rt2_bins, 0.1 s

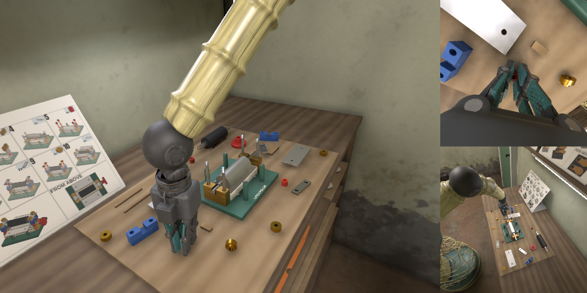R 767 -9 27, 0 0 -100, -100 -7 0, 11. Base. Camera 519 302 464, 38 -79 -48, -91 -40 -5

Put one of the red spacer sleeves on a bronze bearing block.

0 128 128 137 128 128 128 255 128 128 128
